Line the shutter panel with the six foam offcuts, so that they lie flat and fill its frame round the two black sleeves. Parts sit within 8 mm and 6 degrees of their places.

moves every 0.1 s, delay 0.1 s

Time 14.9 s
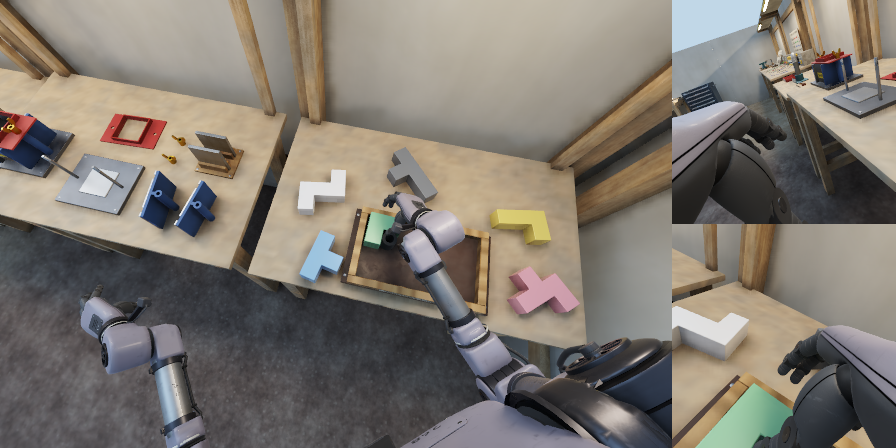C569 R537687329465594498497501600071t515503625i524590626m505590625r489540564l473538557e583651230 L365689274479589540592532478096t515512623i526395624m505394625r484394622l460398603e446650184

R474496495499481506500l500499502
R473498494498480506500
R473499495498480506500
R472500495498480506500
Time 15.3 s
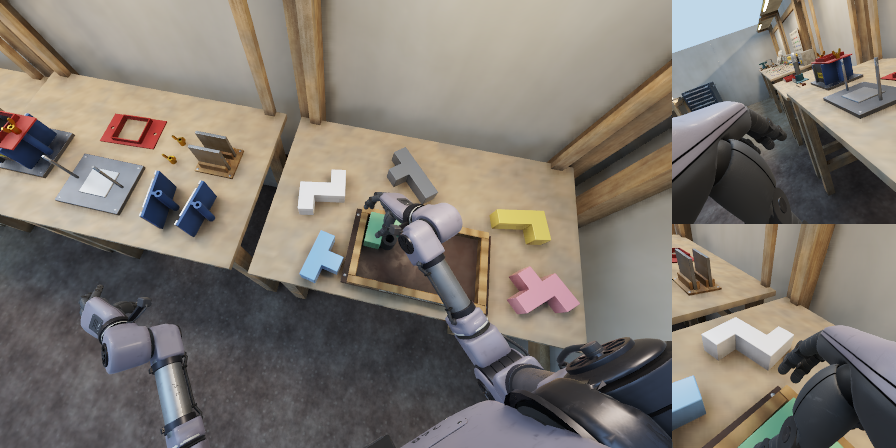C569 R526686327460591487470501595072t515503625i524590626m505591625r489540566l473537559e582651235 L365689274479589540592532478096t515512623i526395624m505394625r484394622l460398603e446650184

R472500495498481506500
R472501495497481505500
R472501495497481505500
R472502495497481505500
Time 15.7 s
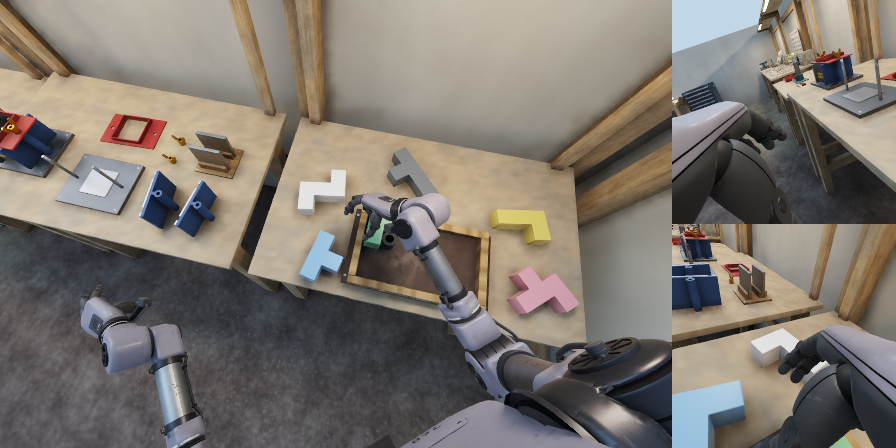C569 R515686324459587473445501584072t515503625i524590626m505591625r489540566l473537559e577652243 L365689274479589540592532478096t515512623i526395624m505394625r484394622l460398603e446650184

R471503495496480505500
R472505495496480504500
R473506496496481504500
R474510496496482503500
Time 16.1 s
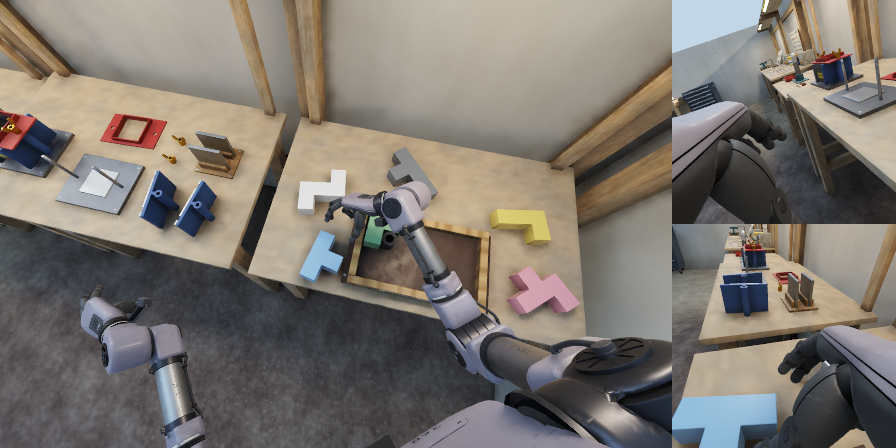C569 R503687321464583457424500565072t515503625i524590626m505591625r489540566l473537559e567651253 L365689274479589540592532478096t515512623i526395624m505394625r484394622l460398603e446650184

R477513496496483503500
R482516497496485502500
R487518498497487502500
R492518499498492501500
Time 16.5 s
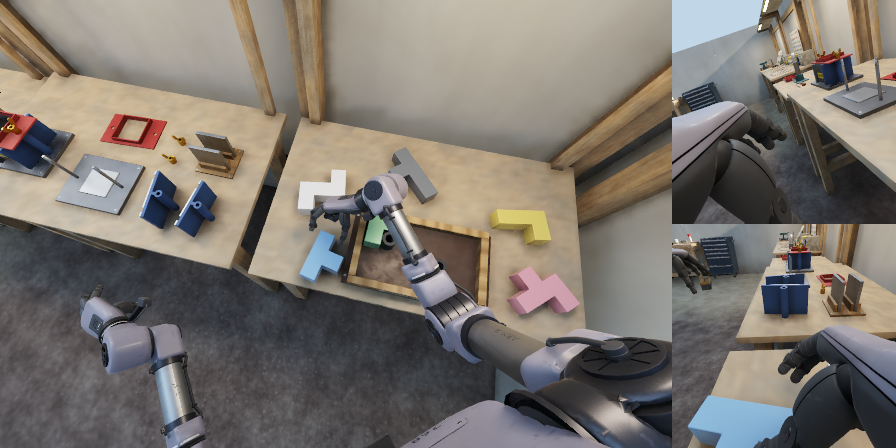C569 R495693319472579445411500546072t515503625i524590626m505591625r489540566l473537559e558648262 L365689274479589540592532478096t515512623i526395624m505394625r484394622l460398603e446650184

R496517499499496500500
R499510499
R500504500
hold
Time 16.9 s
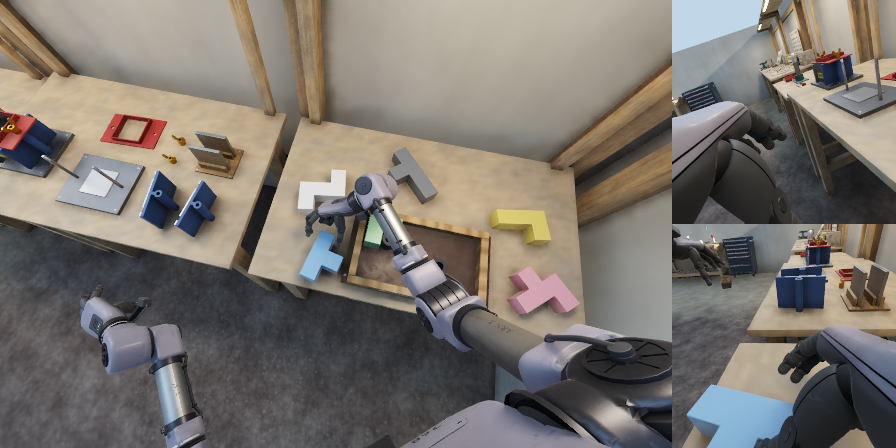C569 R493698319475578442408500540072t515503625i524590626m505591625r489540566l473537559e556647264 L365689274479589540592532478096t515512623i526395624m505394625r484394622l460398603e446650184

hold
R501514500t500501500m500498500
R502526500t500504500i500497500m500495500
R502527500
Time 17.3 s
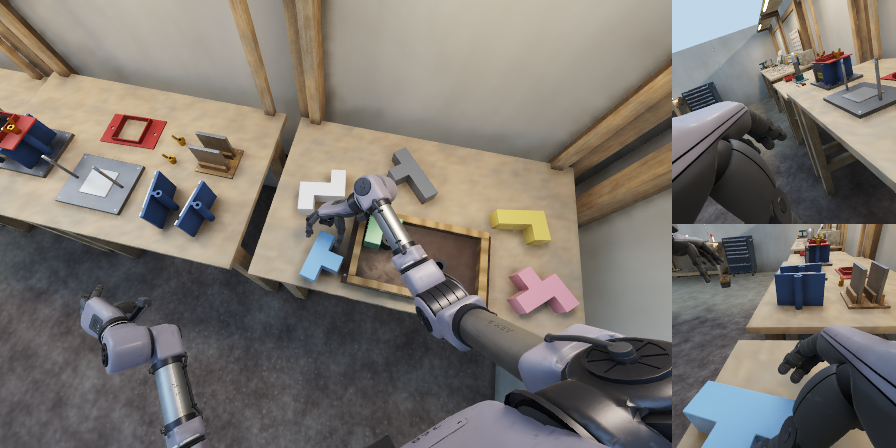C569 R493703319475578442409501540070t515504625i524590626m505588625r489540566l473537559e555647265 L365689274479589540592532478096t515512623i526395624m505394625r484394622l460398603e446650184

R501519501t500504500i500497500m500495500
R500510501t500504500i500497500m500495500
R500504500t500504500i500497500m500495500
Rt500504500i500497500m500495500
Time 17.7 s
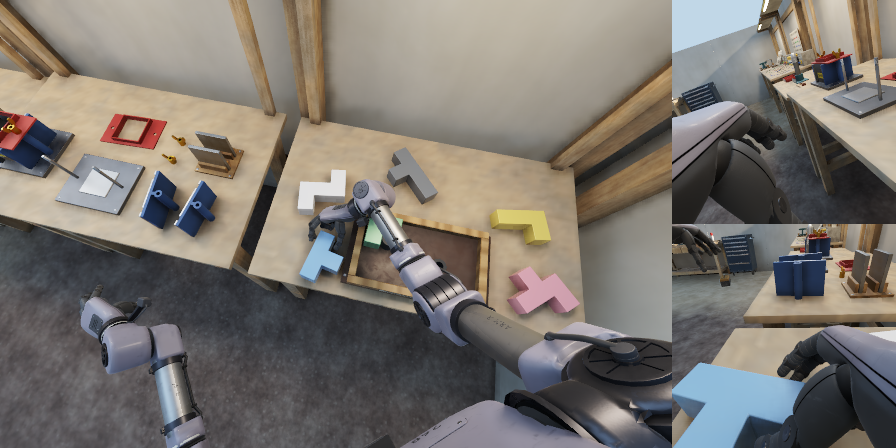C569 R494708319475578442409500540059t515509625i524586626m505582626r489540566l473537559e555646267 L365689274479589540592532478096t515512623i526395624m505394625r484394622l460398603e446650183

Rt500504500i500496500m500495500
Rt500504500i500496500m500495500
Rt500504500i500496500m500495500
Rt499504500i500496500m500495500
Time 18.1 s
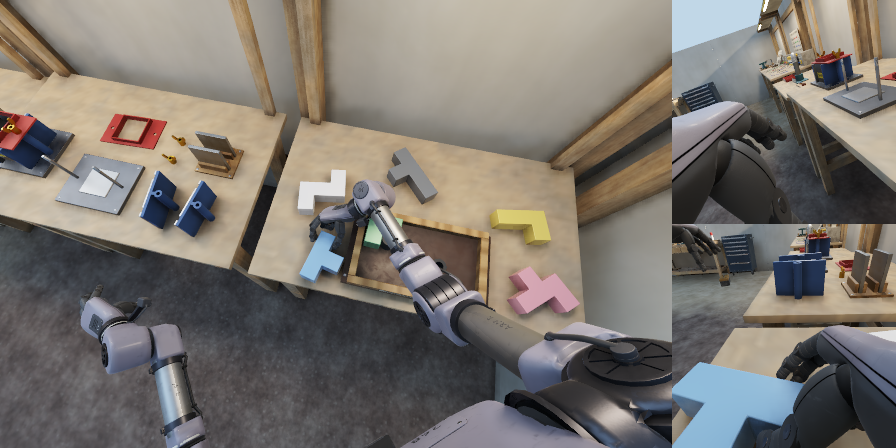C569 R494709319475578443409500541050t516514625i524581626m505576626r489540566l473537559e555646267 L365689274479589540592532478096t515512623i526395624m505394625r484394622l460398603e446650184

Rt499504500i500495500m500494500
Rt500499500i500495500m500500499
Ri499494500
R500499500i499494500
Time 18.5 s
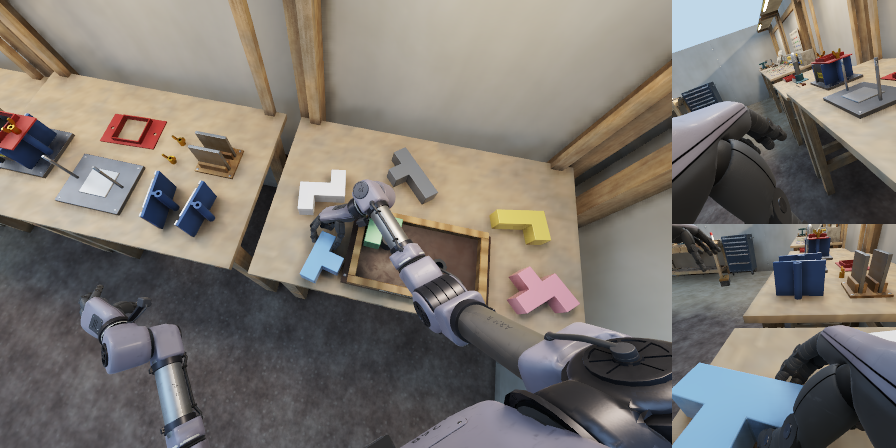C569 R494709319475578443409500541047t515513625i523575626m505575625r489540566l473537559e555646267 L365689274479589540592532478096t515512623i526395624m505394625r484394622l460398603e446650184

R500495500i499494499
R500489500t500506499i500498499m500499500
R500483500t500511499i500498499m500497500r500500498l500501498
R500478500t501515498i500496499m500495499r500500497l500500497
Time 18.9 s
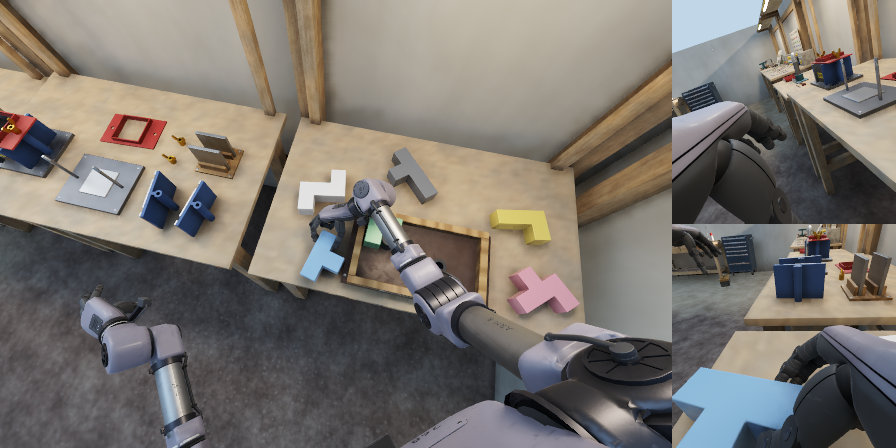C569 R494705319475578443409500541045t515514624i523574625m505575625r489540565l473538559e555647266 L365689274479589540592532478096t515512623i526395624m505394625r484394622l460398603e446650184

R500472500500500501500t501512499i500494499r500500497
R500469500t501512499i499492499m500494499r500500497l500500498
R500469500r500500497l500500498
R500473500r500500497l500500498
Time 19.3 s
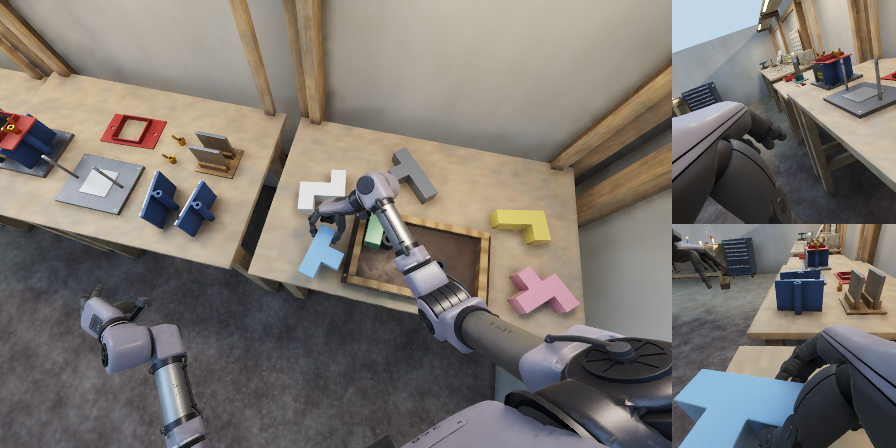C569 R494693319474578443409500541043t515515624i523573625m505574625r489540561l473538556e557648263 L365689274479589540592532478096t515512623i526395624m505394625r484394622l460398603e446650184

R500477500
R500482500r500501497l500501498
R500491500
hold
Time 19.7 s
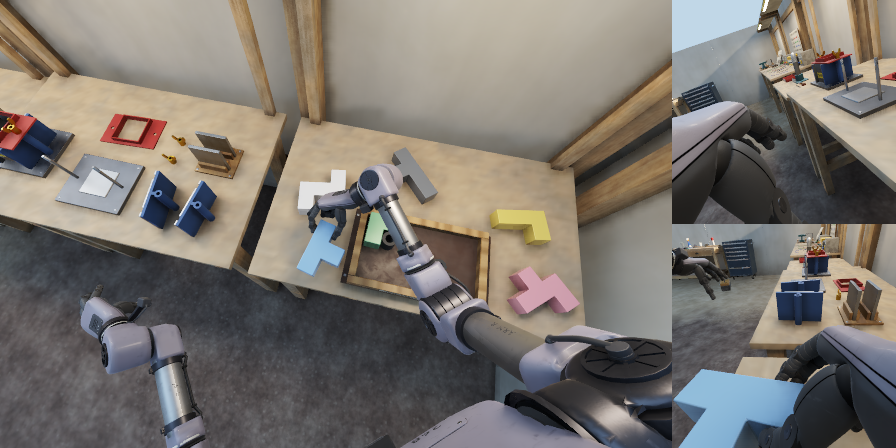C569 R494685319474578443409500541043t515515624i523573625m505574625r488541558l473538553e558648263 L365689274479589540592532478096t515512623i526395624m505394625r484394622l460398603e446650184

R500500500t502512499r500501499l500501498
hold
L500498500
Rr500501499l500501499 L500487500
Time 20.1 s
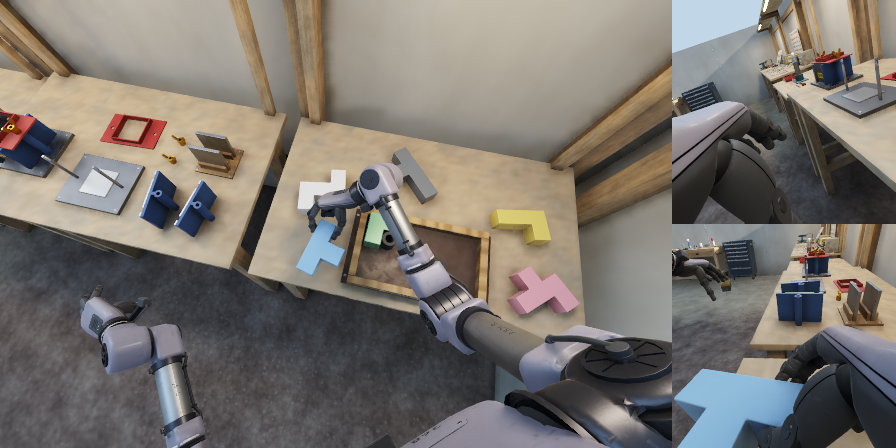C569 R494685319474578443409500541043t515515625i523573626m505573625r488542557l472539551e558648263 L365689274479589540592532478096t515512623i526395624m505394625r484394622l460398603e446650183

L500475500
L500463500
L500458500
L500458500
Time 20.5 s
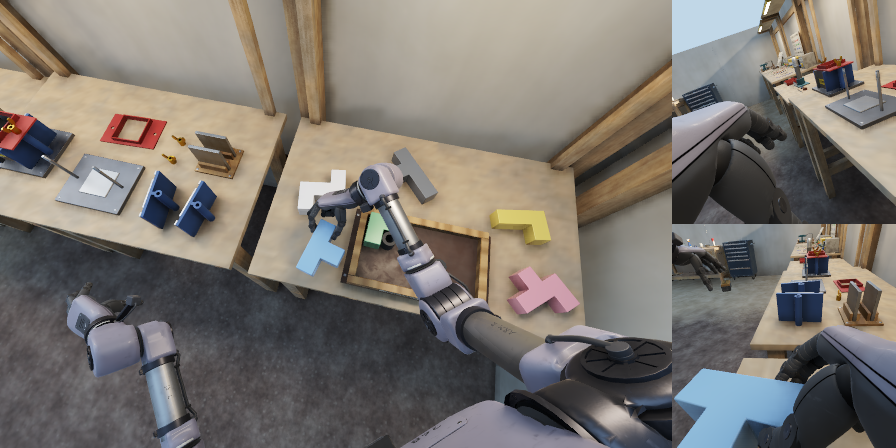C569 R494685319474578443409500541043t515515625i523573626m505573625r488543556l472540551e558648263 L365675274479589540592532478096t515512623i526395624m505394625r484394622l460398603e444650182

L499462500
L500469500
L500476501
L500487500
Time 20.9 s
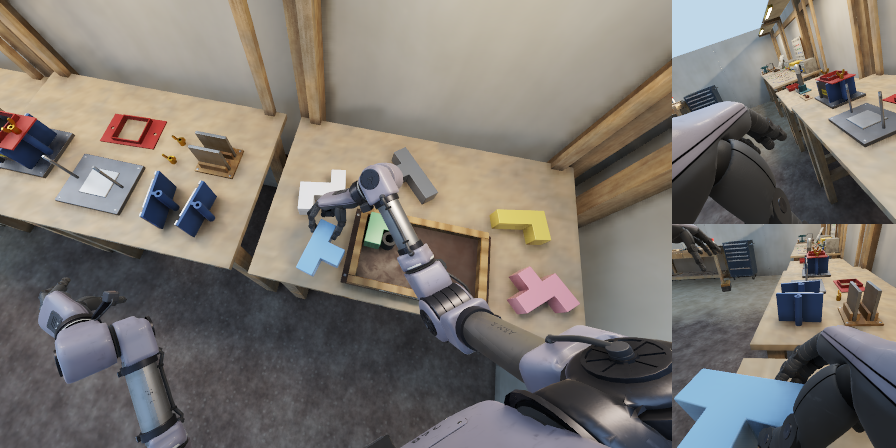C569 R494685319474578443409500541043t515515625i523573626m505573625r488543556l472540551e558648263 L365662274479589540592532478096t515512623i526395624m505394625r484394622l460398603e441649183

L500496500
hold
hold
hold
hold
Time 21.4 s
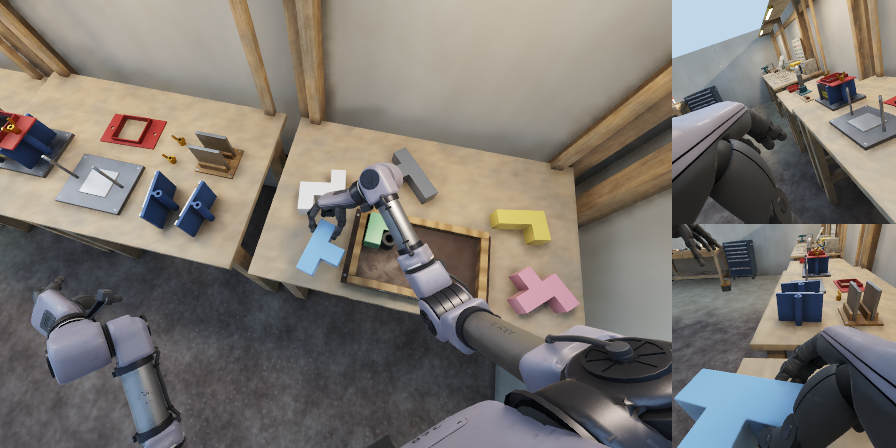C569 R494685319474578443409500541043t515515625i523573626m505573625r488543556l472540551e558648263 L365661274479589540592532478096t515512623i526395624m505394625r484394622l460398603e441649183

B500501497
B501502490
B502505480
B503508469
B503511457
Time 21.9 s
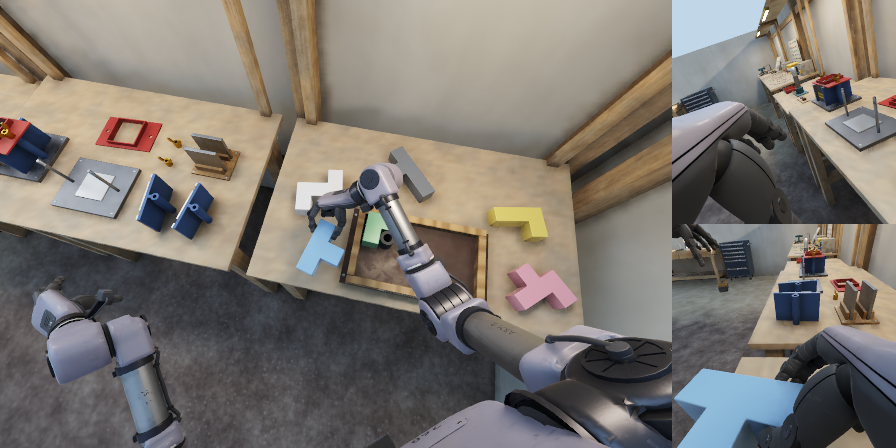C569 R495685320473578443409500542043t515515625i523573626m505573625r488543556l472540551e559648262 L366661277480589541592532476096t515512623i526395624m505394625r484394622l460398603e439649185

B504513448
B505515439
B506516432
B506518425
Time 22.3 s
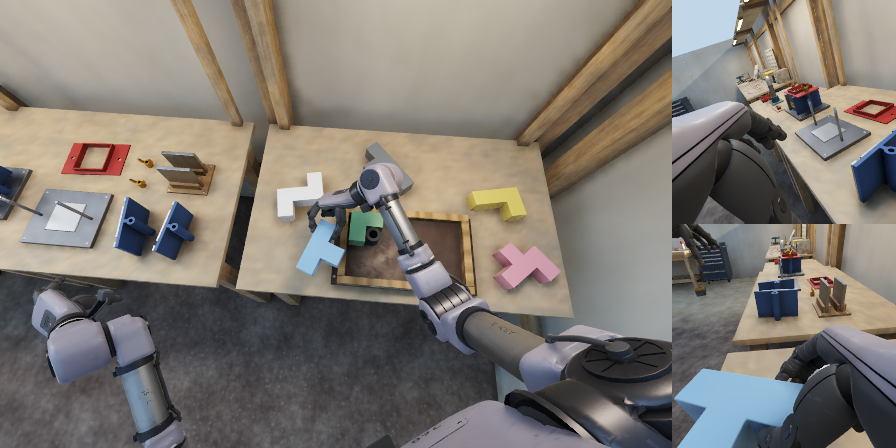C569 R496684316471578444411499546043t515515625i523573626m505573625r488543556l472540551e558647255 L366660279481589541591532473096t515512623i526395624m505394625r484394622l460398603e434648185

B506519422
B507520418
B508520417
B508520415
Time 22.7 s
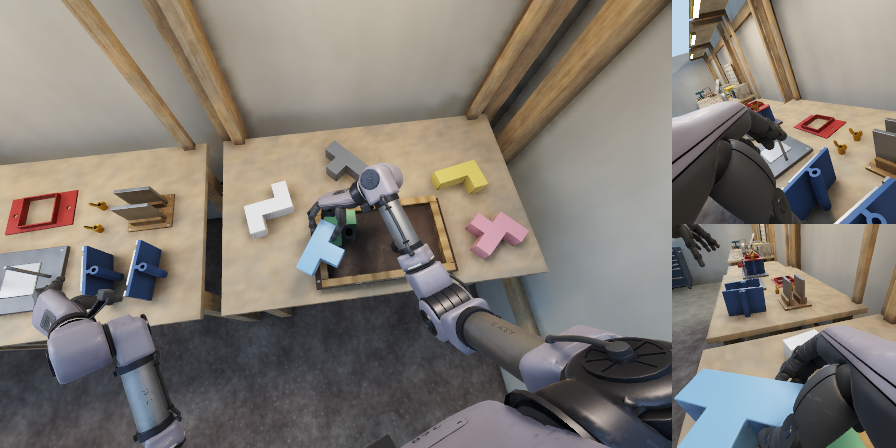C568 R494684320471578444411499546043t515515625i523573626m505573625r488543556l472540551e555647259 L363660283481589541591532473096t515512623i526395624m505394625r484394622l460398603e431647190

B507520416
B506519420
B506518426
B506517433
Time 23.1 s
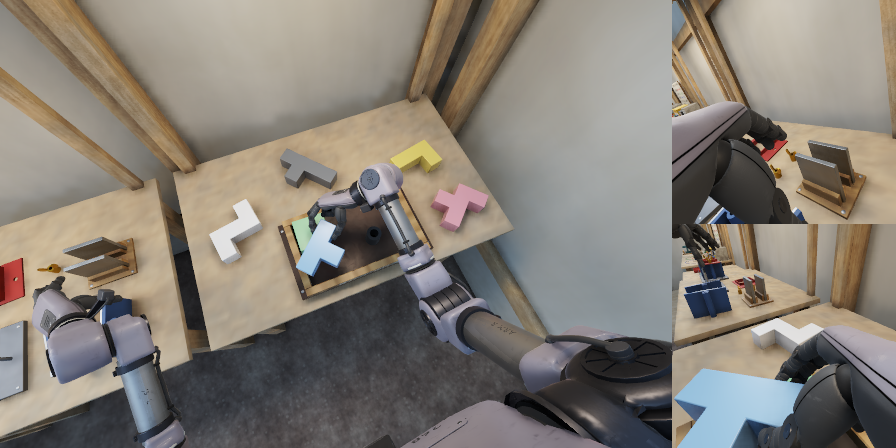C570 R494686314471578444411499545043t515515625i523573626m505573625r488543556l472540551e556649254 L364661276481589541591532473096t515512623i526395624m505394625r484394622l460398603e433649183

B505515439
B504513446
B504511455
R500500500 B503508466
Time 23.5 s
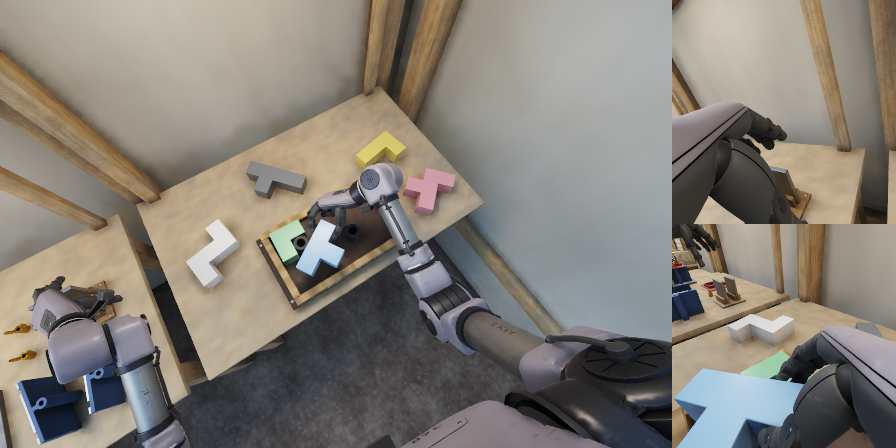C569 R493685316472578444410499543043t515515625i523573626m505573625r488543556l472540551e556648258 L364661275480589541592532475096t515512623i526395624m505394625r484394622l460398603e435648183

B502505478
B501502489
hold
hold
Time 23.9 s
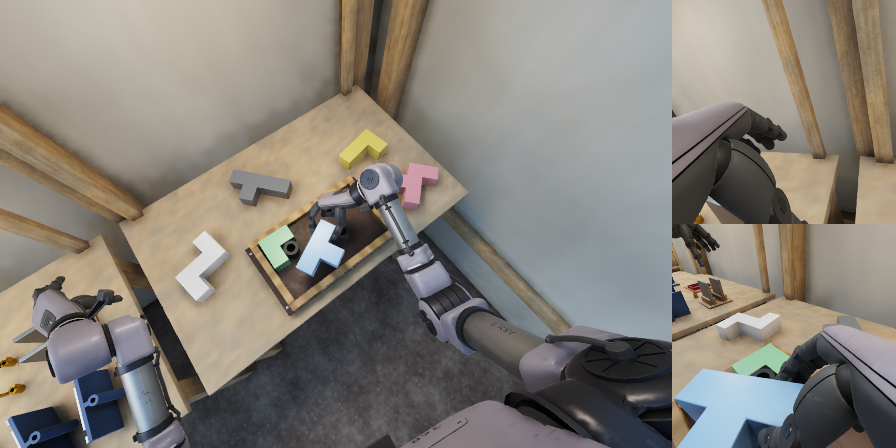C569 R492682318474578443409500541043t515515625i523573626m505573625r488543556l472540551e556645262 L364658273479589540592532478096t515512623i526395624m505394625r484394622l460398603e439646182

hold
Rt500512498i500494499m500494498
hold
hold
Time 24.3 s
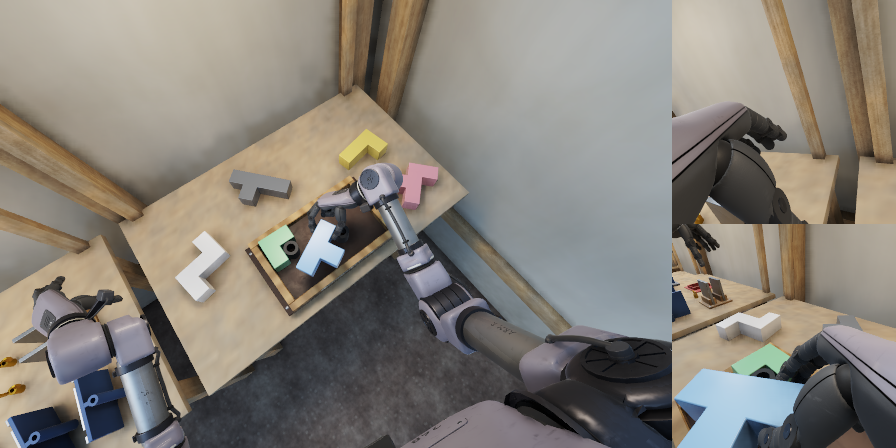C569 R492682318474578443409500541043t515515624i523573626m505573625r488543556l472540551e556645262 L364658273479589540592532478096t515512623i526395624m505394625r484394622l460398603e439646181

R500500507500503500500
R499500515500507500500
R500499522500512500500
R500499525500515500500
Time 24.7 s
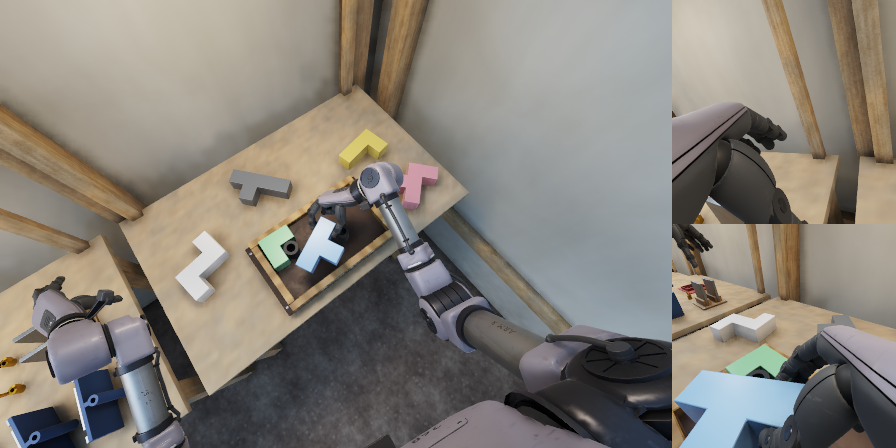C569 R491682322471578444411500546043t515515624i523573625m505573625r488543556l472540551e557644264 L364658273479589540592532478096t515512623i526395624m505394625r484394622l460398603e439646181

R500501527500518500500
R499501529500519500500
R499501527500518500500
R499501524500516500500
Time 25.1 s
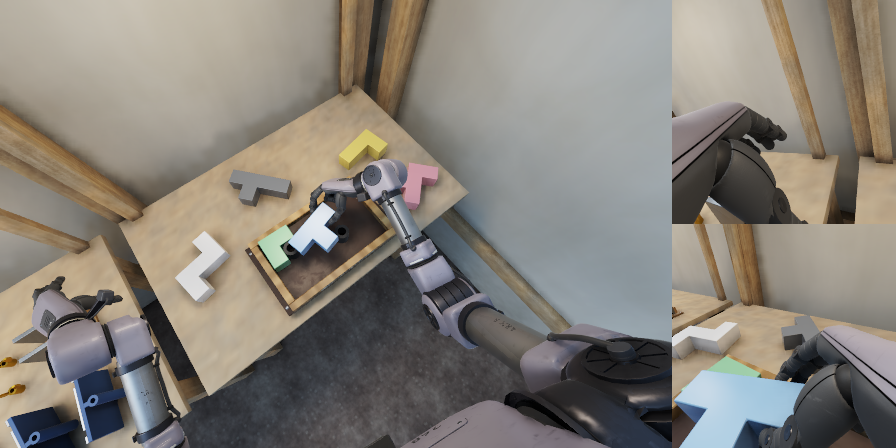C569 R491682333458577453426500567043t515515624i523573625m505573625r488543556l472540551e558644265 L364658273479589540592532478096t515512623i526395624m505394625r484394622l460398603e439646181

R499503518500513500500
R499504515501510499500
R499506511501507499500
R499507507500504500500t502512499
